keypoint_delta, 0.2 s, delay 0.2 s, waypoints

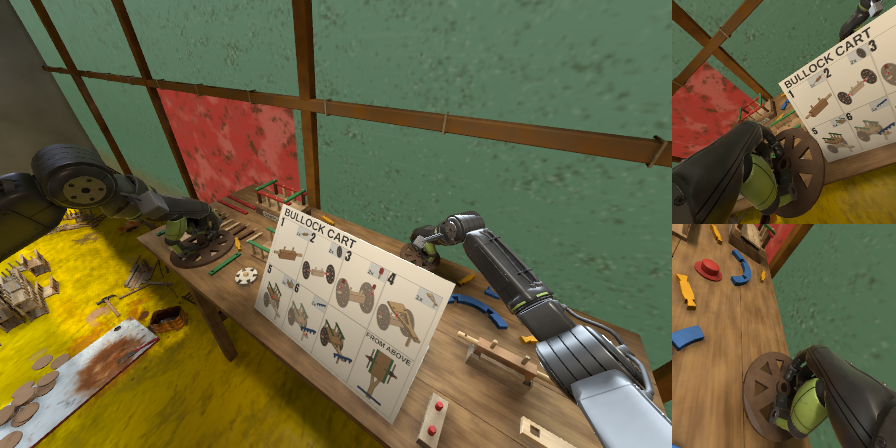R 263 520 554, 9 99 7, -33 -4 94, 10, tips 18 29 107, 18 63 108, 6 45 62, -10 43 56, -22 42 51. L -269 325 371, 0 100 0, -42 0 -91, 10, tips 17 -29 107, 18 -63 108, 6 -44 63, -10 -42 56, -22 -42 50. Base. Camera 581, 0 58 81, 100 0 0

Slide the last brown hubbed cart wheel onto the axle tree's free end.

R500500499497500511503500493t500512495i502488494m500500500r500500500l500500500 L498500499504500511496500493t501488494i502513493r500500500l500500500 B488496475
